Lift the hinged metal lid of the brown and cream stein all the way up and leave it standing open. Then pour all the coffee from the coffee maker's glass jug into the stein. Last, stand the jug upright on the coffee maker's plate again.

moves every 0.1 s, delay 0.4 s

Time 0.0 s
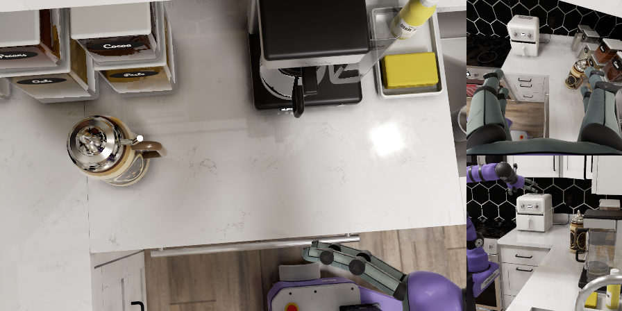C582 R529650219410543493488490599126t518426647i518574647m482574647r482426647e592639142

hold
R494498503499502499500t500506500i500494500m500494500r500506500
R486496508498505497500t500512500i500489500m500489500r500511500
R474495515497509496500t500511500i500489500m500489500r500511500
R466494521496513494500t500509499i500490499m500490499r500510499
R460496523496515493500t500506500i500489500m500489500r500511500
R457498524496516493500t500505500i500489500m500489500r500511500
R457501525495516493500t500505500i500488500m500488500r500512500
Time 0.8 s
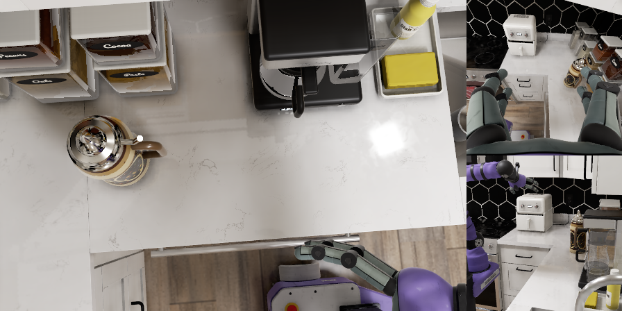C582 R521648224412547500498494600108t518438647i518562647m482562647r482438647e587637143

R457505526495516493500t500507500i500489500m500489500r500511500
R457508526495517493500t500508500i500489500m500489500r500511500
R457511525496517493500t500508500i500488500m500488500r500512500
R457514525496516492500t500509500i500488500m500488500r500512500
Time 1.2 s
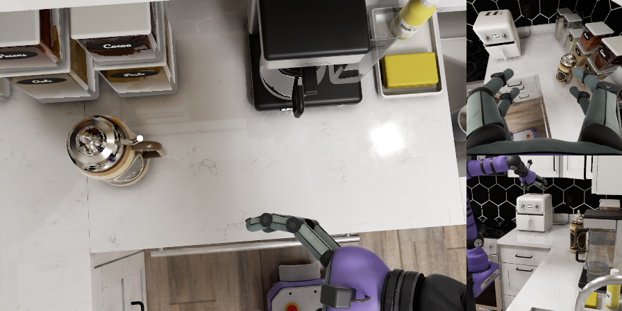C582 R503648236420558516521501598086t518446647i518548647m482548647r482452647e573633146

R457517525495516492500t500509500i500489500m500489500r500511500
R458521525496516493500t500509500i500495500m500495500r500505500
R459523524496515494500t500511500i500496500m500496500r500504500
R461525523496515494500t500501499i500497499m500497499r500503499
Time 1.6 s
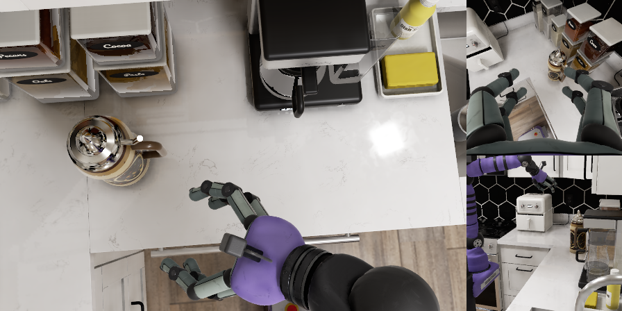C582 R487653246431567529541504591065t518455647i518536647m482536647r482464647e559631153

R461527523496515493500t500508498i500484496m500484496r500516496
R462529522496514494500t500503500i500499500m500499500r500501500
R463531522496513494500t500504501
R466530521497513494500t500502500i500501500m500501500r500499500
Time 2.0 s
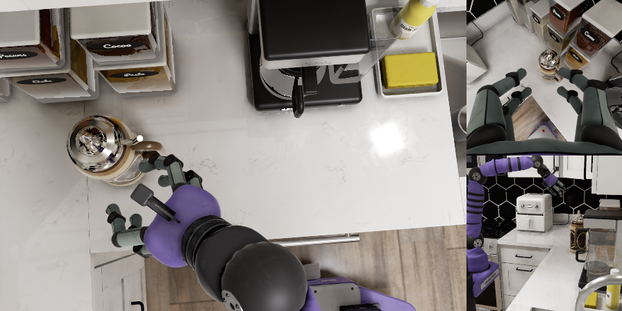C582 R467665258449577538564504577048t518465646i518528646m482528646r482472646e542633162

R469529519497512495500t500502500i500503500m500503500r500497500
R475525515498509496500
R483518511498506497500i500503501m500503501r500497501
R491510505499504499500
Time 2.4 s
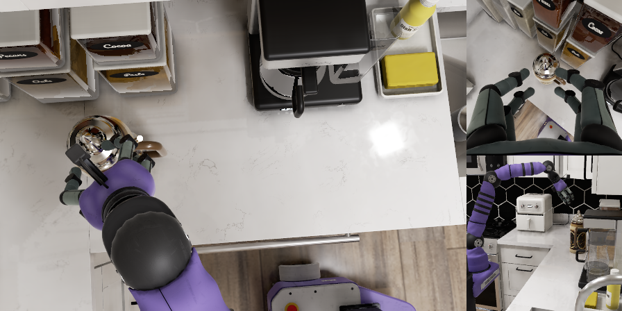C582 R451679268465584542578501562039t518470646i518525646m482525646r482475646e521641172

R497504502
hold
hold
R501500500
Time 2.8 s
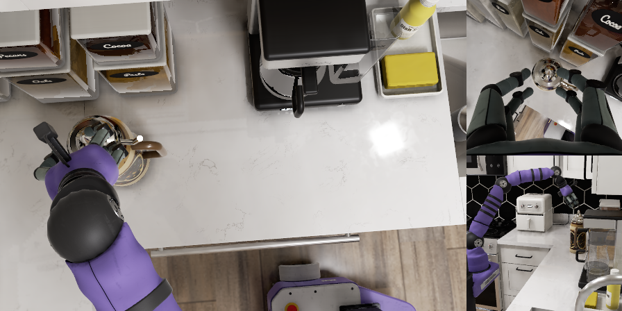C582 R445686272472586543583500555041t518471646i518528646m482528646r482472646e510648178

R504505501498500498500t500504500i500495500m500495500r500505500
R507512503495501496500
R505517506494501496500t500504500i500495500m500495500r500505500
R501518506494501497500t500501500i500498500m500498500r500502500
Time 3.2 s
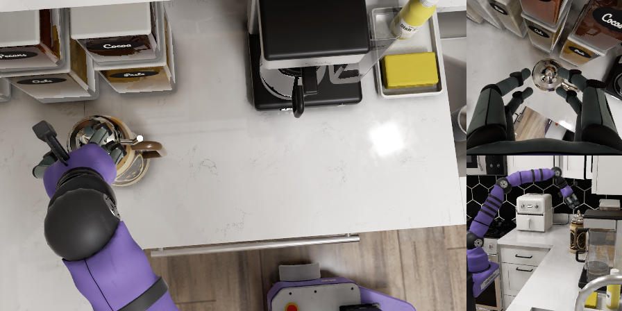C582 R445686272472586543584500555041t518471646i518528647m482528647r482471647e510648178

R499515505496501497500t500507498i500489497m500489497r500511497
R498513505497500498500t500501500i500499500m500499500r500501500
R498508503t500504499i500494498m500494498r500506498
Rt500499501i500504501m500504501r500496501
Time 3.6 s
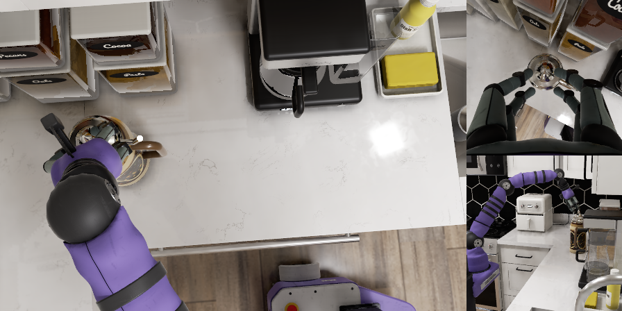C582 R447693274477591535584500554031t518476646i518523647m482523647r482477647e507652183

Rt500499501
hold
Rt500501501i500499501m500499501r500501501
R500501500t500505500i500496500m500496500r500504500
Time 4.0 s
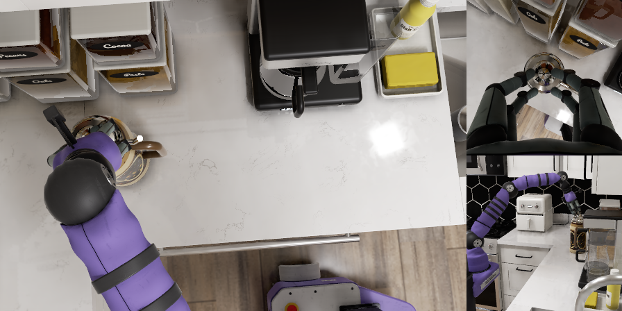C582 R446696275479592534584500554023t518479645i518518645m482518645r482482645e505655186

R500502500499499499500t500505500
Rt500505500i500495500m500495500r500505500
Rt500505500i500496500m500496500r500504500
Rt500505500i500496500m500496500r500504500
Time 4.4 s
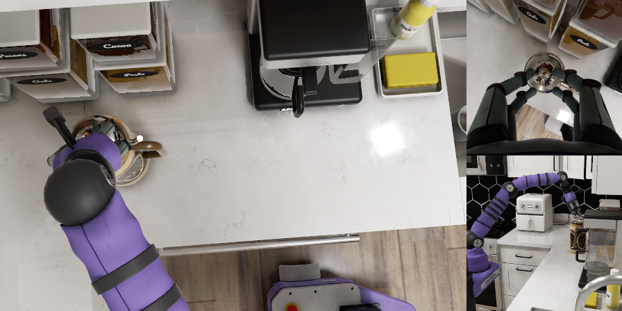C582 R446696275478592534584500554024t518480647i518520647m482520647r482480647e505655186

Rt500505500i500501500m500495500r500505500
Rt500500499
Rt500499499m500495500r500505500
Rm500495500r500505500
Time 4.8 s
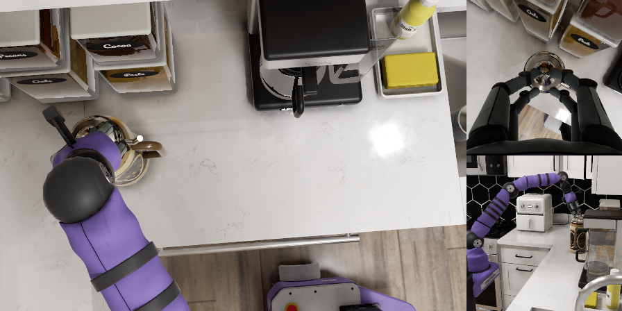C582 R446697275479592533584500555015t518485647i518516647m482515646r482485646e505655186

Ri500499500m500495500r500505500
Rm500495500r500505500
Rt500502500i500496499m500498499r500502499
Rt500507498i500490497m500492496r500508496
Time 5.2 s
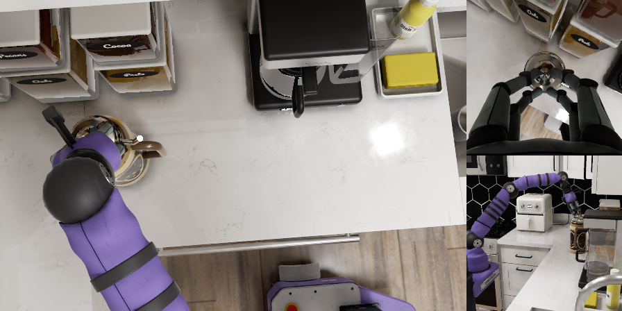C582 R446697275479592533584500555017t518485646i518518647m482510647r482490647e505655186

Rt500511496i500484494m500486493r500514493
Rt500512495i500483493m500485492r500515492
Rm500485492r500515492
R501499500500500501500
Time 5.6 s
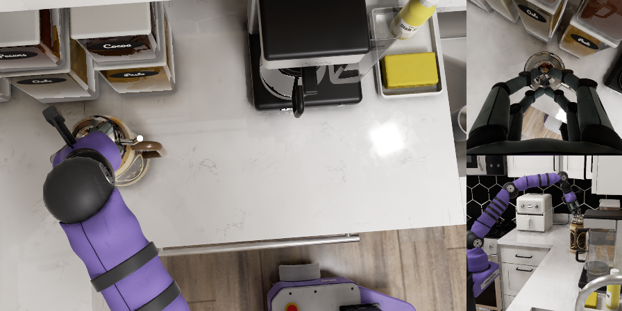C582 R446697275479592533584500555013t518486646i518515646m482506646r482494646e505655186

R503497500499500504500m500485493r500515493
R505496500499500507500
R507495500498500509500
R508494500498500510500
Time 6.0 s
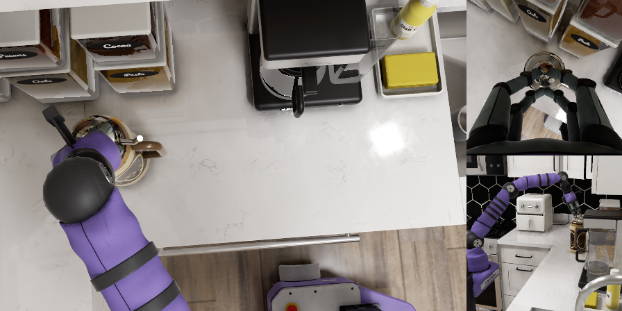C582 R446697275479592533584500555012t518487646i518515646m482505645r482495645e505655186

R508495500498500510500
R508495500498500510500
R508496500497500510500
R509496500497499510500
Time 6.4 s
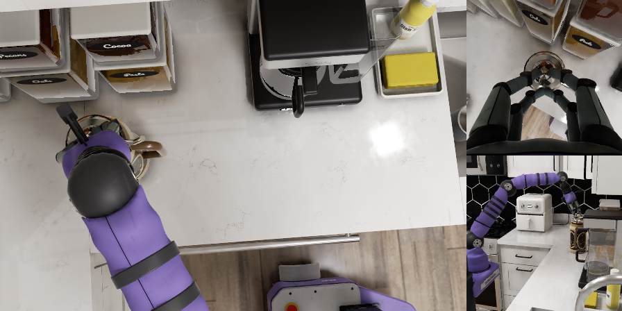C582 R448695275467589530583512554012t518487646i518515646m482505646r482495646e511651185

R509496500498499510500
R509497501498500510500
R509497500498499510500
R509498500498499510500
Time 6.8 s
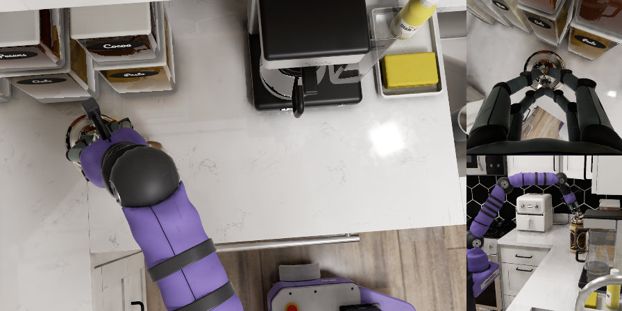C582 R451693275454585527580526554012t518487646i518515646m482505646r482495646e518646184

R509498501498499510500
R509499501498499510500
R510499501497499510500
R510499501497499510500
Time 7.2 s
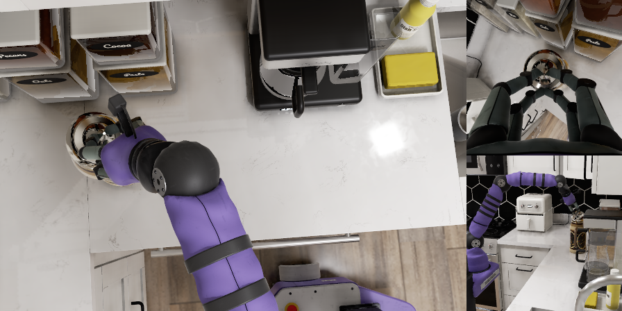C582 R455692275440576524573541554012t518487646i518515646m482505646r482495646e525643183

R509500501498499510500
R509500500498499510500
R510501501498499510500
R509501501498499510500
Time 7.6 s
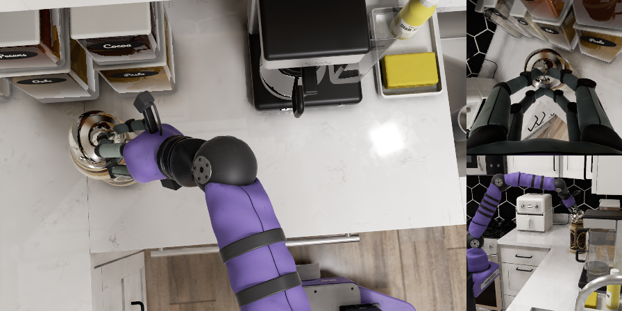C582 R458691275430568521566552554012t518487646i518515646m482505646r482495646e530642184

R509501501498499510500
R509502501498499510500
R509502501498498510500
R509503501498498509500
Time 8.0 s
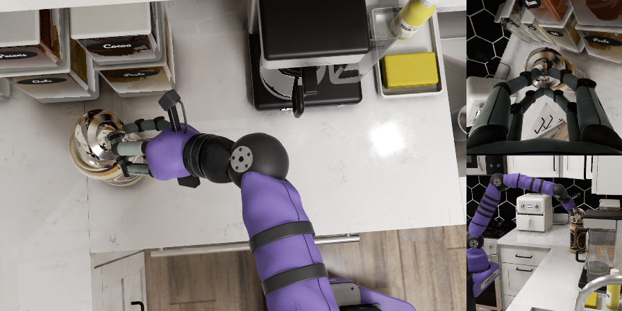C582 R462691275419555518555564553012t518487646i518515646m482505646r482495646e534641185

R509503501499499509500
R509504501499499510500
R508504501498498510500
R508504501498498510500
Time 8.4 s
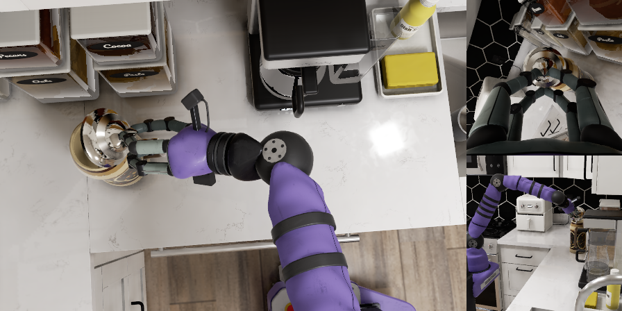C582 R466692276411543514544573552012t518487646i518514646m482505646r482495646e537642188

R508505501499498510500
R508505501499498510500
R507505501498498510500
R507506501498498510500
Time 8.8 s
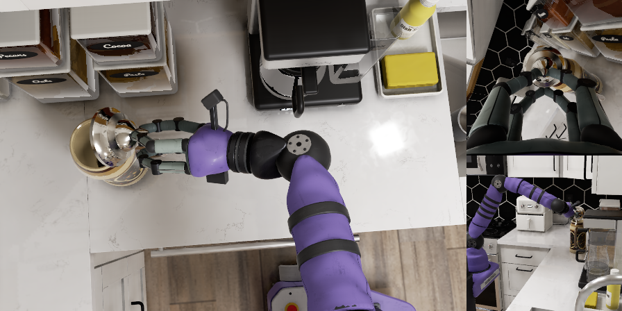C582 R469693276406531512532579552012t518487646i518514646m482505646r482495646e539643191

R507506501499498510500
R506507501499498509500
R505507500499498509500
R505506500499499509500
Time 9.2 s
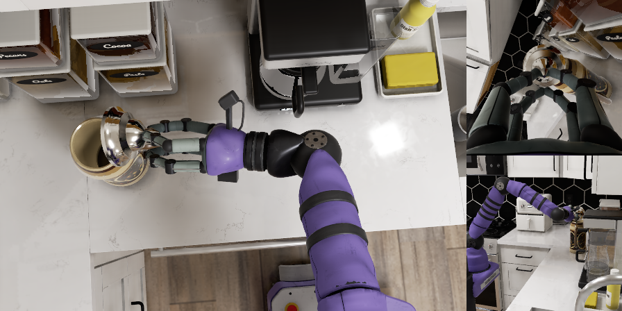C582 R472694276402516509518584551012t518487646i518514646m482505646r482495646e541646197

R504505500499499507500
R503504500499499506500
R502504501500498505500
R503504500500498505500
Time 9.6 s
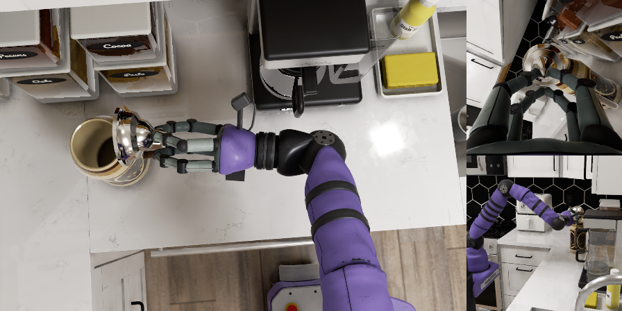C582 R475696276400502507505586551012t518487646i518514646m482505646r482495646e542649202

R503504500499499505500t500512495i500486495
R502505500499499505500
R502504500500499506500
R502505501500499506500
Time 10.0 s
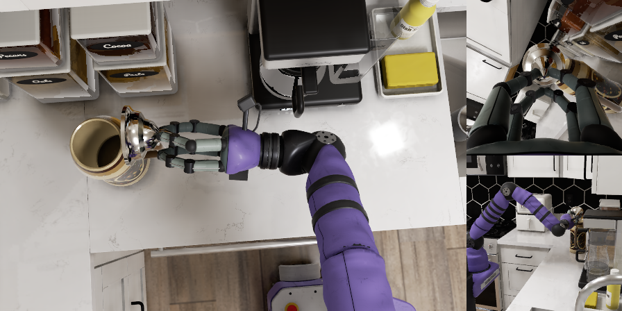C582 R476698276400493505496586550012t518487646i518514646m482505646r482495646e543652206

R502505501500499505500
R502504500499499505500
R501504500499499505500
R501504500500499504500
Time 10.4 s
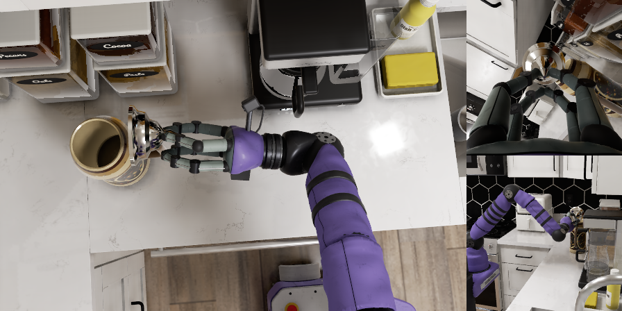C582 R478699276401484504488586550012t519487646i518514646m482505646r482495646e543656210

R501503501500499502500
hold
R500502500
hold
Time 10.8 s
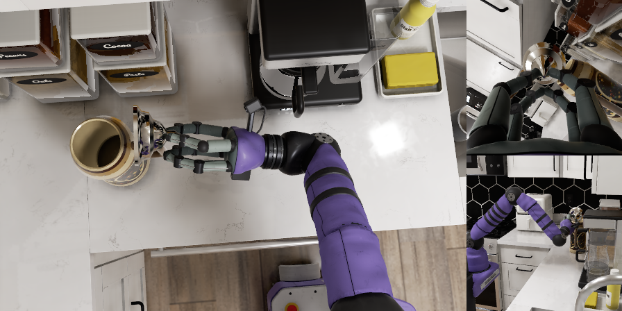C582 R478701276403477503481585549012t519486647i518514646m482505646r482495646e544658213

R500500500500500500500
hold
hold
hold
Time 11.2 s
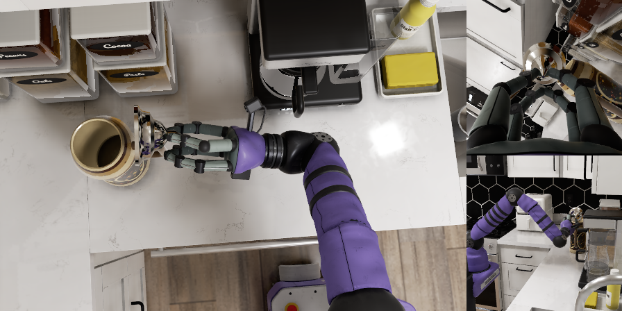C582 R478701276403476502480585550012t519486647i518514646m482505646r482495646e544659214

R500500500500500500500
hold
hold
Rm500486493r500514493
